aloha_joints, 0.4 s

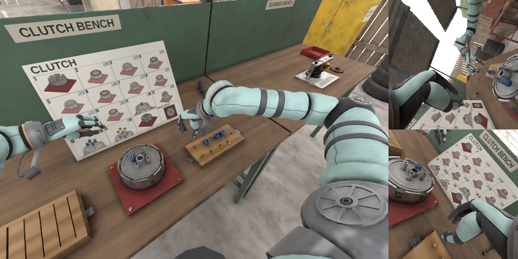R joints 49 77 -45 123 81 -69 56, 466 -237 130, 0 0 -100, 91 41 0, 28, tips 12 19 105, 20 59 105, 5 59 106. L joints 47 31 -23 89 121 -63 -53, 538 21 195, 31 -65 -70, 11 75 -65, 5, tips 13 -27 105, 13 -52 106, 6 -37 62. Torso joints 270. Base. Head -29 41. Camera 118 -42 550, 60 -37 -71, -48 -87 5
[0.825, 0.543, -0.399, 1.559, 2.119, -1.105, -0.917, 0.06, 0.013, -0.027, 0.105, 0.013, -0.052, 0.106, 0.006, -0.037, 0.062, 0.857, 1.346, -0.783, 2.147, 1.416, -1.204, 0.977, 0.35, 0.012, 0.019, 0.105, 0.020, 0.059, 0.105, 0.005, 0.059, 0.106, 0.270, 0.000, 0.000, 0.000, -0.509, 0.708]

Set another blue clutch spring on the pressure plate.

[0.826, 0.543, -0.399, 1.556, 2.119, -1.105, -0.918, 0.06, 0.013, -0.028, 0.105, 0.013, -0.052, 0.106, 0.005, -0.037, 0.062, 0.672, 1.463, -0.736, 1.958, 1.699, -0.894, 0.204, 0.35, 0.012, 0.019, 0.105, 0.020, 0.059, 0.105, 0.005, 0.059, 0.105, 0.270, 0.000, 0.000, 0.000, -0.509, 0.708]
